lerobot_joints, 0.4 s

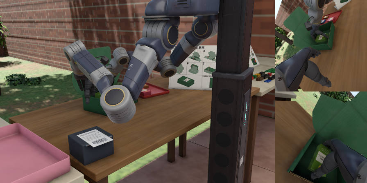R joints 0 47 -64 84 9 -90 64, 506 54 857, -1 0 -100, 100 -3 -1, 96, tips 15 -14 122, 21 104 124, 4 101 125, -13 101 122, -28 96 106. L joints 83 52 -74 110 80 -85 -36, 402 260 923, -1 0 -100, -57 82 0, 96, tips 16 12 123, 21 -105 124, 4 -106 125, -12 -106 122, -28 -104 102. Torso joints 565. Base. Camera -385 1028 1255, 55 -79 -28, -82 -57 -3
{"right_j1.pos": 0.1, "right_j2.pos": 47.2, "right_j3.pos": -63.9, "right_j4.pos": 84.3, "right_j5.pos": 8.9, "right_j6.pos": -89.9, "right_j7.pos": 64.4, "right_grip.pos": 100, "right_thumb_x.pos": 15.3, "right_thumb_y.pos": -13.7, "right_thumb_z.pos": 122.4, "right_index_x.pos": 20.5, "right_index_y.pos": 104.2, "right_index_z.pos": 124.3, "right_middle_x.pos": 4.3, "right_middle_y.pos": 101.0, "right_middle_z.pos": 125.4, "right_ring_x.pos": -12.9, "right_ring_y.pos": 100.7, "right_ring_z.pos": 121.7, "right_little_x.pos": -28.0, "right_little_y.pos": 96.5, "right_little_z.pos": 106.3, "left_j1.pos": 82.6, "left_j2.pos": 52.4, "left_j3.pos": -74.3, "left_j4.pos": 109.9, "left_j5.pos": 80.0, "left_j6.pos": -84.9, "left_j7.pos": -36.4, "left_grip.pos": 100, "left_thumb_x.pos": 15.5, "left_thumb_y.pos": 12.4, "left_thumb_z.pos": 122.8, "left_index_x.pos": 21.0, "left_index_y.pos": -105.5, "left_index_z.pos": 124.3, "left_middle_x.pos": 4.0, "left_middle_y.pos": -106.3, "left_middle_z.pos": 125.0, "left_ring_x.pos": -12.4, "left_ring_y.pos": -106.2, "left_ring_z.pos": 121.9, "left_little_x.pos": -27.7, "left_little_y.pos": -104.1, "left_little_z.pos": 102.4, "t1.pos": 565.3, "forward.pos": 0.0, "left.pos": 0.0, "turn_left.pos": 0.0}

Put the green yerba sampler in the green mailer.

{"right_j1.pos": 1.1, "right_j2.pos": 43.2, "right_j3.pos": -67.4, "right_j4.pos": 79.1, "right_j5.pos": 5.7, "right_j6.pos": -81.8, "right_j7.pos": 66.7, "right_grip.pos": 90, "right_thumb_x.pos": 15.4, "right_thumb_y.pos": -1.2, "right_thumb_z.pos": 125.5, "right_index_x.pos": 21.0, "right_index_y.pos": 96.3, "right_index_z.pos": 126.2, "right_middle_x.pos": 4.8, "right_middle_y.pos": 97.3, "right_middle_z.pos": 126.0, "right_ring_x.pos": -12.7, "right_ring_y.pos": 98.3, "right_ring_z.pos": 121.8, "right_little_x.pos": -27.3, "right_little_y.pos": 96.8, "right_little_z.pos": 106.0, "left_j1.pos": 82.6, "left_j2.pos": 52.4, "left_j3.pos": -74.3, "left_j4.pos": 109.9, "left_j5.pos": 80.0, "left_j6.pos": -84.9, "left_j7.pos": -36.4, "left_grip.pos": 100, "left_thumb_x.pos": 15.4, "left_thumb_y.pos": 11.9, "left_thumb_z.pos": 123.2, "left_index_x.pos": 20.9, "left_index_y.pos": -105.7, "left_index_z.pos": 124.5, "left_middle_x.pos": 4.1, "left_middle_y.pos": -106.4, "left_middle_z.pos": 125.4, "left_ring_x.pos": -12.3, "left_ring_y.pos": -106.4, "left_ring_z.pos": 121.8, "left_little_x.pos": -27.8, "left_little_y.pos": -104.4, "left_little_z.pos": 102.5, "t1.pos": 564.9, "forward.pos": 0.2, "left.pos": -0.1, "turn_left.pos": 0.0}
